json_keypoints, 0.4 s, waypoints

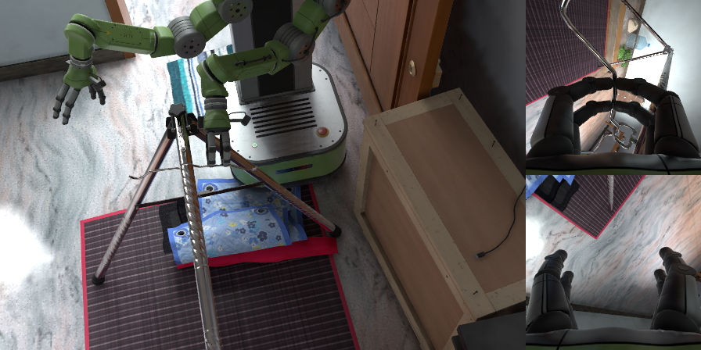R 216 -630 699, 22 -32 -92, 67 -64 38, 126, tips 18 -74 147, 18 74 147, -18 74 147, -18 -74 147. L 560 -259 755, 85 -14 -50, 52 12 85, 0, tips 19 9 130, 18 -8 131, -18 -8 131, -18 8 131. Camera 1465 -229 2064, -55 5 -84, 19 98 -6
{"right": {"points": [190.1, -591.4, 809.4, 167.5, -582.9, 671.0, 264.9, -676.6, 726.4], "thumb": [18.4, -73.8, 146.7], "index": [18.4, 73.7, 146.7], "middle": [-18.4, 73.7, 146.7], "ring": [-18.4, -73.7, 146.7]}, "left": {"points": [457.0, -242.2, 814.6, 564.8, -258.2, 763.2, 554.3, -260.7, 746.1], "thumb": [18.8, 8.6, 130.4], "index": [18.4, -7.6, 131.0], "middle": [-18.4, -8.3, 130.8], "ring": [-18.4, 8.3, 130.8]}}

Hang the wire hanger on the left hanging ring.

{"right": {"points": [189.8, -591.8, 809.4, 167.1, -583.3, 671.0, 265.1, -676.5, 726.3]}, "left": {"points": [458.7, -241.4, 816.9, 567.5, -257.0, 766.7, 553.0, -260.4, 743.8], "thumb": [18.8, 12.4, 130.3], "index": [18.4, -11.0, 131.3], "middle": [-18.4, -12.0, 130.8], "ring": [-18.4, 12.1, 131.0]}}
